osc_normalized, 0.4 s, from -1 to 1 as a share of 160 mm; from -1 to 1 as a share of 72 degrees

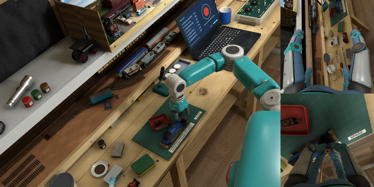R 437 -301 69, 0 0 -100, -100 6 0, 7, tips 0 -8 123, 9 0 122, 0 12 123, -11 0 122. L 446 269 347, 39 -76 -52, -91 -24 -34, 126, tips 0 73 123, 73 0 123, 0 -73 123, -73 0 123. Base. Camera 84 495 1090, 41 -60 -68, -90 -38 -20

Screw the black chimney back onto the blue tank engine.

[-0.010, -0.002, -0.005, -0.001, 0.001, -0.690, 1.00, 0.000, 0.000, 0.000, 0.000, 0.000, 0.000, 0.000, 0.000, 0.000, 0.000, 0.000, 0.000, 0.000, 0.000, 0.000, 0.000, 0.000, 0.000, -1.00, 0.000, 0.000, 0.000, 0.000, 0.000, 0.000, 0.000, 0.000, 0.000, 0.000, 0.000, 0.000, 0.000, 0.000, 0.000]
